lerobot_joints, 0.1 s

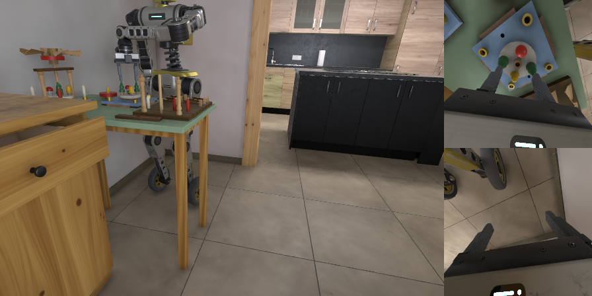R joints -31 16 -30 31 -33 2 -117, -143 -289 469, -7 5 -100, 6 -100 -5, 110. L joints 70 20 -89 105 -109 89 -35, 364 18 905, 0 0 -100, -87 50 0, 62. Torso joints 465. Base. Camera 1265 1021 1032, -83 -42 -36, -47 88 4
{"right_j1.pos": -31.4, "right_j2.pos": 15.6, "right_j3.pos": -30.1, "right_j4.pos": 31.0, "right_j5.pos": -33.2, "right_j6.pos": 1.8, "right_j7.pos": -116.8, "right_grip.pos": 100, "left_j1.pos": 70.3, "left_j2.pos": 19.7, "left_j3.pos": -88.7, "left_j4.pos": 104.7, "left_j5.pos": -109.3, "left_j6.pos": 89.5, "left_j7.pos": -35.1, "left_grip.pos": 57, "t1.pos": 464.8, "forward.pos": 0.0, "left.pos": 0.0, "turn_left.pos": 0.0}

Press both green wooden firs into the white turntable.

{"right_j1.pos": -31.8, "right_j2.pos": 16.1, "right_j3.pos": -30.6, "right_j4.pos": 32.0, "right_j5.pos": -33.0, "right_j6.pos": 1.3, "right_j7.pos": -116.4, "right_grip.pos": 100, "left_j1.pos": 70.9, "left_j2.pos": 20.2, "left_j3.pos": -88.4, "left_j4.pos": 105.7, "left_j5.pos": -108.7, "left_j6.pos": 90.1, "left_j7.pos": -34.4, "left_grip.pos": 56, "t1.pos": 463.8, "forward.pos": 0.0, "left.pos": 0.0, "turn_left.pos": 0.0}
